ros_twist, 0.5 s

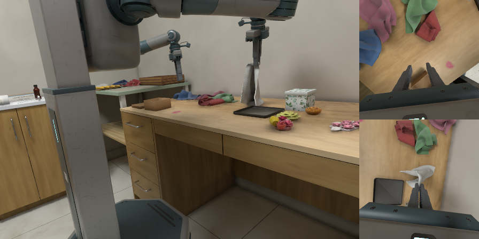R 736 -200 954, 21 17 -96, 98 -2 21, 5. L 577 236 898, 0 -11 -99, -47 -88 10, 49. Base. Camera -282 -832 962, 60 77 -23, 77 -63 -9

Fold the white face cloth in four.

right_twist: {linear: {x: -0.115, y: 0.050, z: 0.118}, angular: {x: 0.29, y: 0.00, z: 0.03}}
right_gripper: {position: 0.005}
left_twist: {linear: {x: -0.046, y: -0.003, z: 0.011}, angular: {x: -0.23, y: -0.09, z: -0.46}}
left_gripper: {position: 0.049}
cmd_vel: {linear: {x: 0.000, y: 0.000}, angular: {z: 0.000}}
